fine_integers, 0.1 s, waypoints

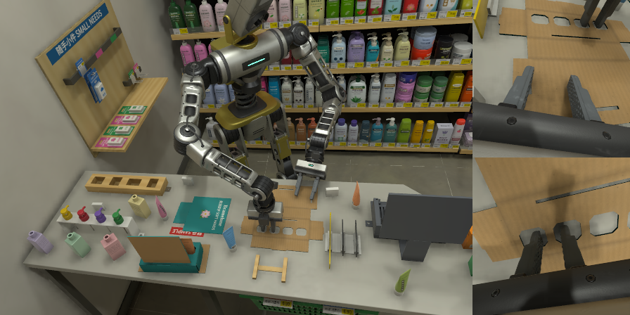R 540 -254 12, 0 0 -100, 64 77 0, 25. L 497 -71 19, 51 -71 -48, -81 -59 0, 46. Base. Camera 1183 -550 1027, -69 25 -68, 47 87 -15
53993,-25413,1201,10655,29540,-7,2471,49696,-7082,1946,21104,-10797,12445,4630,0,0,0

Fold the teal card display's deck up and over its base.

53960,-25463,977,10633,29503,32,1927,49733,-7101,1947,21107,-10798,12437,4630,4,-2,-5
